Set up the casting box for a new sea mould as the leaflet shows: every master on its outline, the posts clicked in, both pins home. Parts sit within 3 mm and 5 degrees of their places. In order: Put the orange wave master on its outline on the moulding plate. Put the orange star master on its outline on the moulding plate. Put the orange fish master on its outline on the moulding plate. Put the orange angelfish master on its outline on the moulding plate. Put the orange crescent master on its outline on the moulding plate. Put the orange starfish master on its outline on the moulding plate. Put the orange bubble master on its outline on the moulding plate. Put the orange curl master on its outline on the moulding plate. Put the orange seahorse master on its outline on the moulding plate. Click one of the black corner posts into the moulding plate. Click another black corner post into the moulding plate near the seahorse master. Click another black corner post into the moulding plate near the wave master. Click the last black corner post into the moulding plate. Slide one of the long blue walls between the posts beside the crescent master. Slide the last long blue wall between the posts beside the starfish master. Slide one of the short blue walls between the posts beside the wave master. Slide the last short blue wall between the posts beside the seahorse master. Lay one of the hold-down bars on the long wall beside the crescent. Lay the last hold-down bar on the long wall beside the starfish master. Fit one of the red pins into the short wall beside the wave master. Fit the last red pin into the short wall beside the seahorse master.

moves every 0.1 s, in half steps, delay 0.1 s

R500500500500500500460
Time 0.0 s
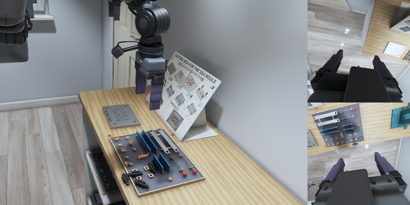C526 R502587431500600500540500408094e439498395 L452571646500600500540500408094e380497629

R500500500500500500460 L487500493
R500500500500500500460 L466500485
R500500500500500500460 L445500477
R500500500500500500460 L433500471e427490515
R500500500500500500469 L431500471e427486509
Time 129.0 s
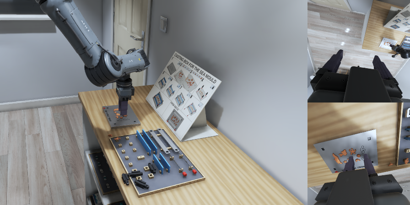C526 R476654534497600499538500407031e471574463 L449530645500600500540500408094e375456644

R485490451488440517500e573436503
R480496444486430520500e561438512
R482498439482426518500e553440525
R484500439479426516500e546444540
R486498441477426514500e537446551
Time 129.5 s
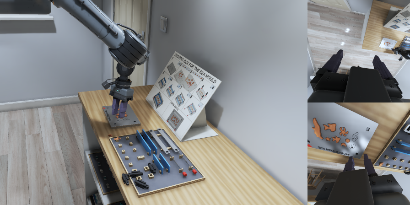C526 R471653519488597479586499449031e487558468 L449530645500600500540500408094e375457644

R488498439475426511500e528450558
R488498441475426507500e517454567
R490500443476426502500e510454575
R495504448478432500500e500458582
R497508454480440498500e490468583
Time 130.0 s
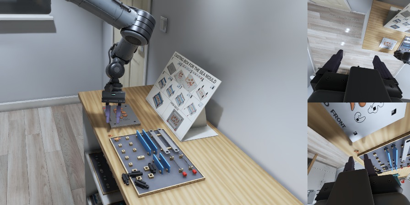C526 R469653503508589455599500516031e491545487 L449530645500600500540500408094e375456644

R499510466483454496500e484482566
R500512480490472497500e484500538
R499514490496486498500e488508517
R500512496
R498510500
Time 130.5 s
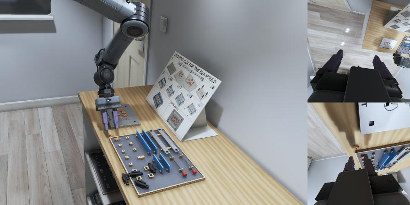C526 R468656498521585452592500540031e488544496 L449530645500600500540500408094e375457644

hold
R500504500
R500502500
hold
hold
R500500500500500500469
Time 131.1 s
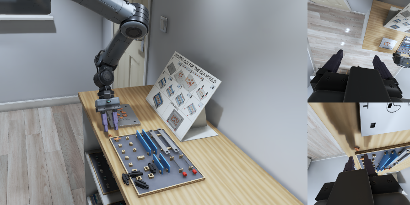C526 R468657498521585452592500540031e487545496 L449530645500600500540500408094e375457644

hold
hold
hold
hold
hold
hold
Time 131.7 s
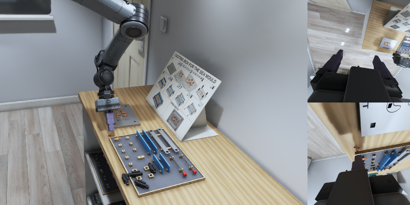C526 R468657498521585452592500540000e487545496 L449530645500600500540500408094e375457644

hold
R500504498
R503514492
R505520487
R505518489
R503514494
R500510498
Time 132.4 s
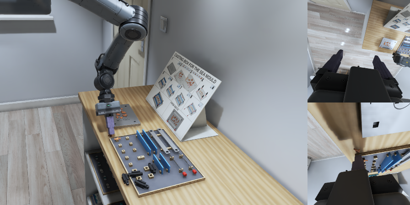C526 R469661496521585452592500540000e487547495 L449530645500600500540500408094e375457644

R498506504
R495502513
R493500513
R495500509
R500494504
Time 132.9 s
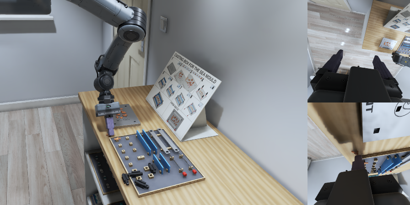C526 R468662498521585452592500540000e485548497 L449530645500600500540500408094e375457644

R502482500
R502480498
R500490498
hold
hold
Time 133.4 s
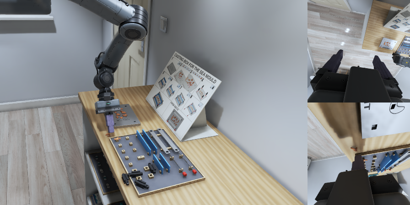C526 R468659498521585452592500540000e487546496 L449530645500600500540500408094e375457644

hold
R500492502498500500534
R498484504
R499482506
R498484504
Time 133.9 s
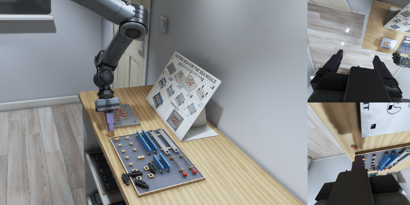C526 R468656499521585451592500540000e487545497 L449530645500600500540500408094e375457644

hold
hold
hold
hold
R500500500502496502500
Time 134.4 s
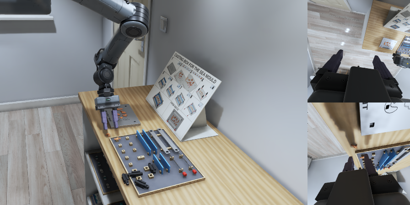C526 R468655499521585451592500540034e487544497 L449530645500600500540500408094e375457644

R500500500504490502500
R500500502506478503500
R501502506509464505500e508482501
R501502506513450511500
R497502506516436515500e523480470
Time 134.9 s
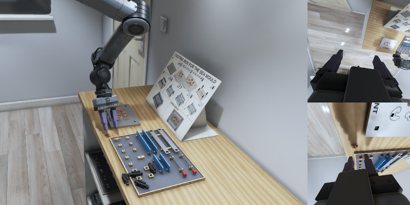C526 R468656500528589465577501564034e490541496 L449530645500600500540500408094e375456644

R496502504516430517500e529498429
R495502507514430521500e530506397
R494502505510432521500e527504385
R493502507508432521500e521492393
R490502505504430524500e514488402
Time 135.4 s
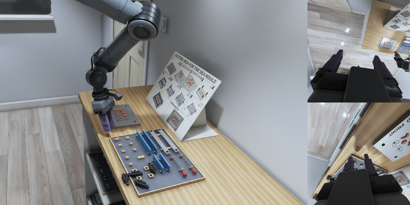C526 R466656501525596491528501596034e496541476 L449530645500600500540500408094e375457644

R492500503502428524500e505494405
R490502501498428524500e495504414
R490502501496430524500e489512429
R492502501494434521500e487516453
R492502497492442517500e495508486
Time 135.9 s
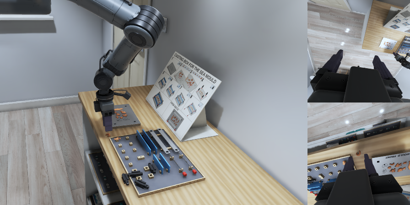C526 R464656502504600500455501590034e496542451 L449530645500600500540500408094e375457644

R494504499493458513500
R498506498495474509500
R498506496496486504500
R500506500
R500506500
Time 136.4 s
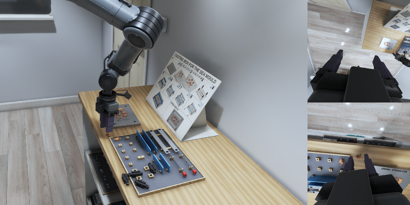C526 R463658501497600496436501577034e496542454 L449530645500600500540500408094e375456644

R500504500
R500502500
hold
hold
R500500500500500500493
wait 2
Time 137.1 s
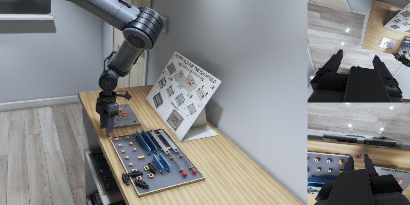C526 R463659502497600496436501577029e496542454 L449530645500600500540500408094e375456644

hold
R500502498502496500500
R500508496504488498500
R499514494504482498500e492514483
R497518492504480498500e488520477
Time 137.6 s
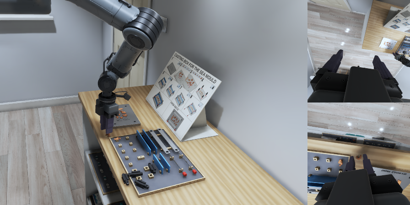C526 R463660501498600498430500571027e495543452 L449530645500600500540500408094e375457644

R497520494502484500500
R500520498502492500500
R500516500
R500514498
R500510500
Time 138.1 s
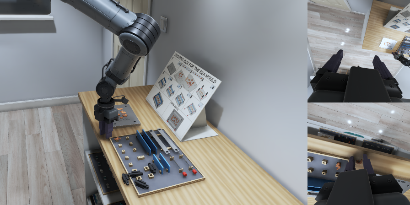C526 R462665500499600499425500566027e494546451 L449530645500600500540500408094e375457644

hold
R500500500
hold
hold
R500500500500500500497
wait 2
R500500500500500500496
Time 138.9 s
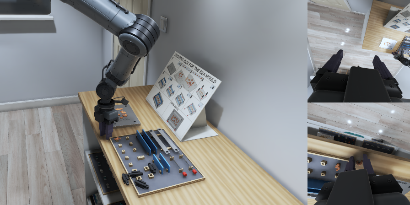C526 R462666500499600499425500566024e493546451 L449530645500600500540500408094e375457644

hold
R500500500500500500497
hold
R500500500500500500497
hold
hold
R500500500500500500496
R500500500500500500509
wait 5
R500490500
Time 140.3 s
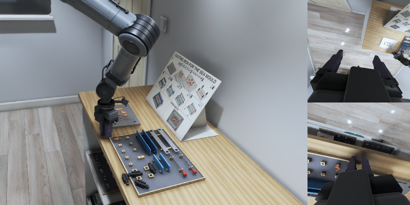C526 R462666500499600499425500566020e493546451 L449530645500600500540500408094e375457644

R500480500
R504468504498502502500
R507462509494508505500
R514466523489520511500
R518476536482532520500
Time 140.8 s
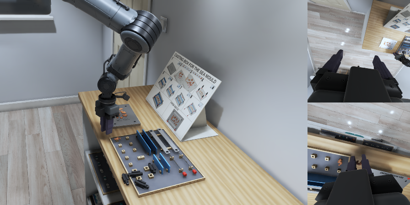C526 R463658501496600497428499569020e496543452 L449530645500600500540500408094e375457644

R517486547477544528500
R507492554475554535500
R497496555478556540500
R493496553482554542500
R493496547488548537500
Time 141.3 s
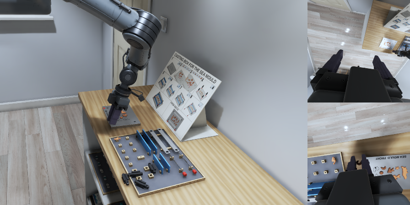C526 R466655515461591487467500594020e494548467 L449530645500600500540500408094e375457644

R496498537495536529500
R500502522498522518500
R501506512499510508500
R501508506
R500508500
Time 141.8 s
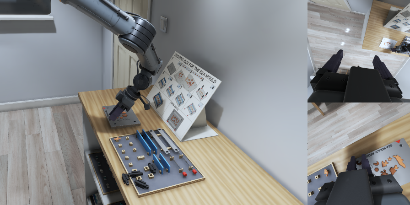C526 R465655522441581495491500600020e491551472 L449530645500600500540500408094e375457644

R502508498
hold
R500502500
hold
hold
R500504500500502500500
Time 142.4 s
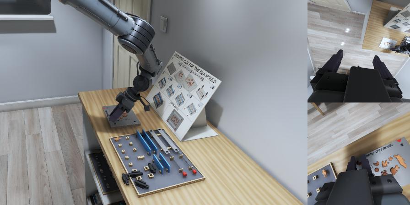C526 R465657522442581494491500600020e491552472 L449530645500600500540500408094e375457644

R502508498
R502512498
R500512500
R498510500
R500508500
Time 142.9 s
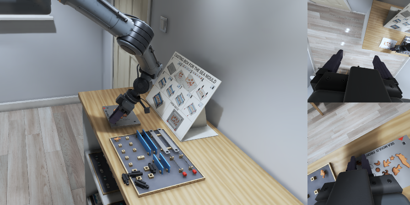C526 R465660522441581495492500600020e490553473 L449530645500600500540500408094e375457644

hold
hold
hold
R500500500500500500517
hold
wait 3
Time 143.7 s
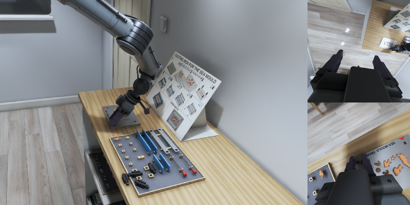C526 R465660522442581495492500600037e489554474 L449530645500600500540500408094e375457644

hold
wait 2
R500492500
R500482500
R502474500502496496500
R502472500501492490500
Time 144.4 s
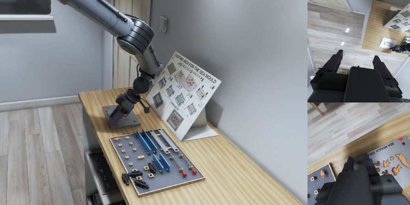C526 R466658522442581495491500600037e491552472 L449530645500600500540500408094e375457644

R506480499502482480500
R508492499507472469500
R510500501512462457500e516472496
R514504501515456450500
R513504507520458454500
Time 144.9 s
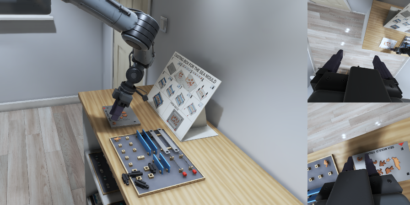C526 R468654522470595490466500594037e495545470 L449530645500600500540500408094e375457644

R509502505520464462500
R508500503515474472500
R504500504510484483500
R502502502505492491500
R500504500
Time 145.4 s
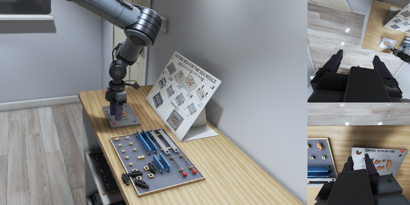C526 R470655523499600500443500582037e496543467 L449530645500600500540500408094e375457644

R500506500
R498506500
R498504500
hold
hold
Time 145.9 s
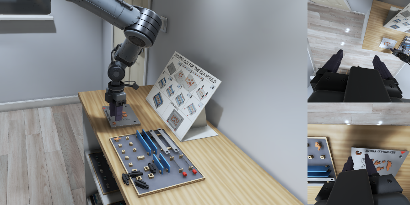C526 R470656523500600500443500582037e495544467 L449530645500600500540500408094e375457644

R498512500500500500496
R496522500
R496522500
R500518502
R500516500
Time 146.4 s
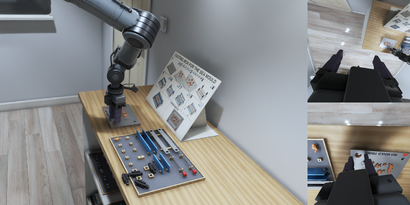C526 R469660523500600500443500582033e494547468 L449530645500600500540500408094e375457644

R500512500
R500506500
hold
R500500500
hold
R500500500500500500497
R500500500500500500497
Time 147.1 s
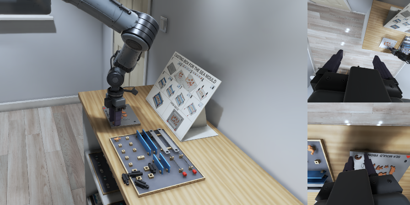C526 R469662523500600500442500582033e494548468 L449530645500600500540500408094e375457644

hold
hold
R502500500500500500497
R502500500500500500497
hold
R500500500500500500497
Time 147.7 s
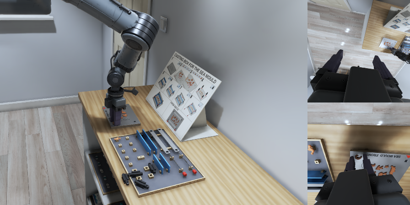C526 R469662523500600500442500582027e494548468 L449530645500600500540500408094e375457644

hold
R500500500500500500497
hold
R498500500500500500497
hold
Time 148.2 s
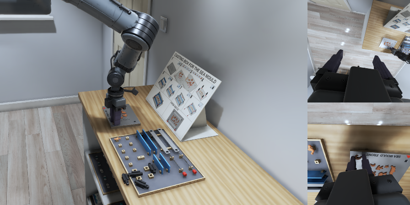C526 R469662523500600500442500582021e494548468 L449530645500600500540500408094e375457644

R500500500500500500497
R500500500500500500497
R500500500500500500497
R500500500500500500497
R500500500500500500497
R500500500500500500497
R500500500500500500497
R500500500500500500497
R500500500500500500497
R500500500500500500497
R500500502500500500497
R500500502500500500497
R500500500500500500497
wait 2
R500500498
hold
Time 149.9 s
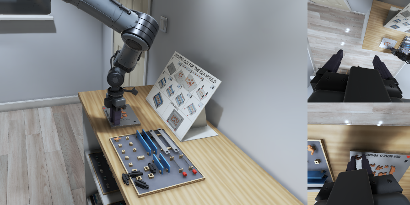C526 R469662523500600500442500582020e494548468 L449530645500600500540500408094e375457644

hold
hold
R500492500
R500482500500502500497
R502476502500504500497
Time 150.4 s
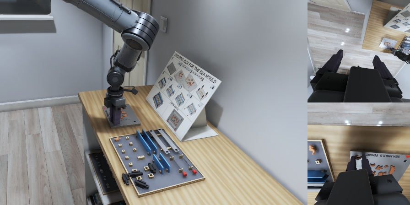C526 R469660523500600500443500582020e494547468 L449530645500600500540500408094e375457644

R500476500500508500497
R500484500500524500500
R502492502500540500500
R503498506500556500500
R505500506500568498500e491516493
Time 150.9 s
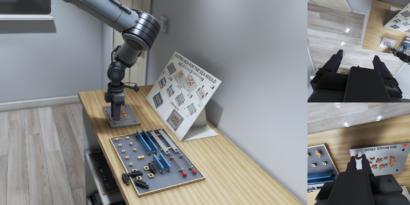C526 R470657524500600500470500595020e494548465 L449530645500600500540500408094e375457644

R505502506500574500500
R505500506500576500500
R502500504500576500500
R503500506500576500500
R505500506500576500500
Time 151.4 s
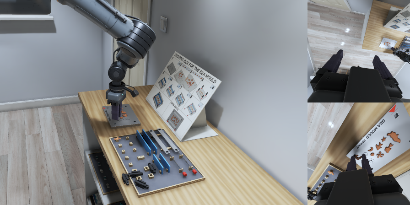C526 R471657525500600500541500591020e490553462 L449530645500600500540500408094e375457644

R505500506500576500500e489516495
R505500506500578498500
R505500506500578498500
R503502506500576500500
R505500506500576500500
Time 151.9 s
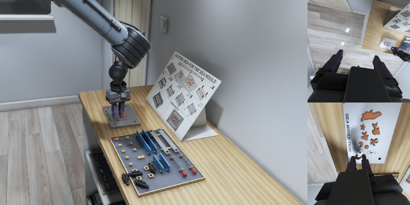C526 R472657527500600500592500539020e486559460 L449530645500600500540500408094e375457644

R505500506500574500500
R502500504500568500500
R502500504500554500500
R502500504500538500500e496504500
R500502504502520500500
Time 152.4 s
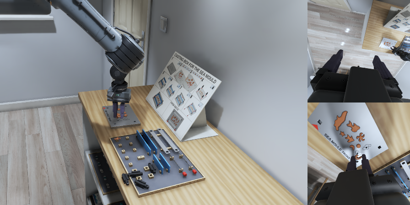C526 R473657528500600500599500483020e483563459 L449530645500600500540500408094e375457644

R500504502500508500497
R500506498
R500506500
R500506500
R500504500
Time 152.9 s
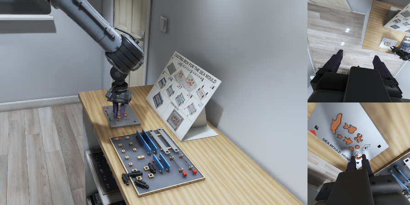C526 R473658528500600500598500479020e483563459 L449530645500600500540500408094e375457644

R500504500
hold
hold
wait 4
R500500502
hold
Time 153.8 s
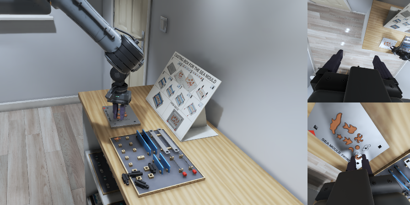C526 R473659528500600500598500479020e483563459 L449530645500600500540500408094e375457644

hold
hold
R500504502502500500500
R500508502
R500508500
R500508500
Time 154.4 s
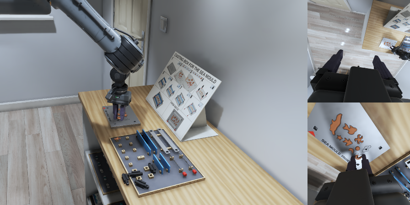C526 R473660529500600501598500479020e482564459 L449530645500600500540500408094e375457644

R500508500
R500510500
R500510500
R500508500
hold
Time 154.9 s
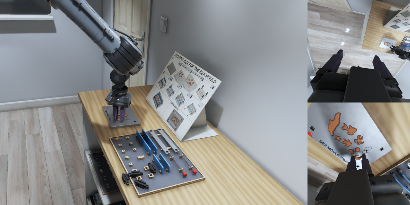C526 R473662528500600500598500479020e482564460 L449530645500600500540500408094e375457644

hold
R500502500500500500506
hold
hold
hold
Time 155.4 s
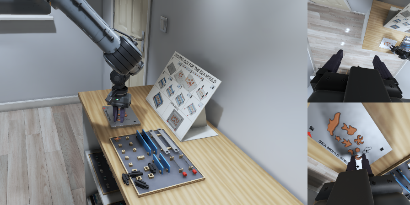C526 R473662528500600501598500479020e482564459 L449530645500600500540500408094e375457644

hold
hold
hold
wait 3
R500492500
R500482498500502500500
